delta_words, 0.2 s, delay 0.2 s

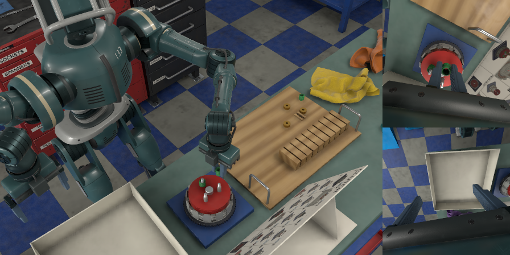R -404 845 539, 0 100 0, 68 0 73, 110. L 24 1011 730, 0 100 1, 78 1 -63, 19. Base. Camera 2032, -4 74 67, 100 6 0

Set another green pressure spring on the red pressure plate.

R right 0 tipaway 0 L left 2 down 1 near 28 tipnear 1 cw 2 close 5 B500500500
